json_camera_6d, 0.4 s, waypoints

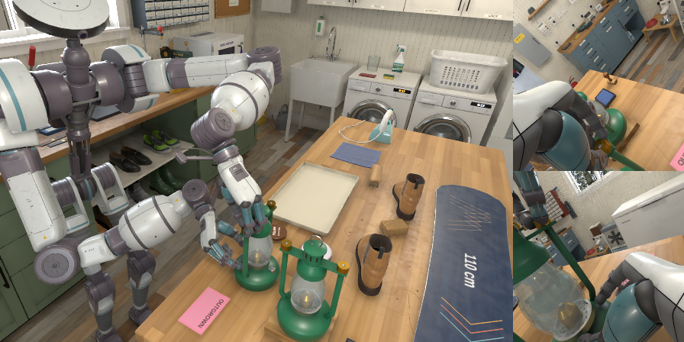R -44 250 995, 80 60 0, -35 45 -82, 32, tips 28 22 153, 26 95 155, 9 54 91. L -27 135 850, 10 85 52, -63 -35 69, 12, tips 19 -43 152, 34 -78 155, 8 -73 154. Base. Camera 772, 4 -86 -50
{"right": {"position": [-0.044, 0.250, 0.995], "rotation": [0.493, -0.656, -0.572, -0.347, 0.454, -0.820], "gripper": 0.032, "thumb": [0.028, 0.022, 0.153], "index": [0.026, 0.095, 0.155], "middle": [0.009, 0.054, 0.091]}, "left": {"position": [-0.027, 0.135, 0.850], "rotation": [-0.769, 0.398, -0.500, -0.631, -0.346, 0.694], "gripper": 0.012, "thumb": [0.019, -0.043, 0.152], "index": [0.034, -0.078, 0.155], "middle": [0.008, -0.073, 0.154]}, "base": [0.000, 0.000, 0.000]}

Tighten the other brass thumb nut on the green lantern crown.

{"right": {"position": [-0.044, 0.262, 1.001], "rotation": [0.511, -0.631, -0.583, -0.345, 0.470, -0.812], "gripper": 0.050, "thumb": [0.020, 0.009, 0.153], "index": [0.021, 0.107, 0.154], "middle": [0.009, 0.054, 0.092]}, "left": {"position": [-0.024, 0.137, 0.849], "rotation": [-0.773, 0.393, -0.498, -0.626, -0.352, 0.695], "gripper": 0.014, "thumb": [0.019, -0.042, 0.152], "index": [0.034, -0.079, 0.155], "middle": [0.008, -0.074, 0.154]}, "base": [0.000, 0.000, 0.000]}
